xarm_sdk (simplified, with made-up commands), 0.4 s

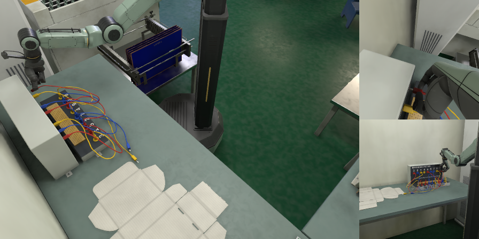R 722 403 908, -6 54 -84, 48 -72 -50, 0, tips 22 42 129, 25 69 131, 8 54 76, -13 51 67. Base. Camera 28 1259 1761, 1 -63 -78, -100 -2 0
arm.set_servo_cartesian([721.8, 402.9, 908.5, -149.3, -12.6, 26.4])
arm.set_gripper_position(0)
arm.move_thumb(21.9, 42.4, 128.6)
arm.move_index(24.7, 68.8, 131.3)
arm.move_middle(7.7, 54.0, 75.7)
arm.move_ring(-13.4, 51.3, 67.5)
base.move(0.0, 0.0, 0.0)

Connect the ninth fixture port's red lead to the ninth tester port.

arm.set_servo_cartesian([728.8, 409.1, 908.3, -149.3, -12.5, 26.4])
arm.set_gripper_position(3)
arm.move_thumb(27.4, 70.2, 110.7)
arm.move_index(30.7, 41.8, 110.3)
arm.move_middle(7.8, 53.2, 76.3)
arm.move_ring(-13.3, 50.5, 68.0)
base.move(0.1, 0.0, 0.0)
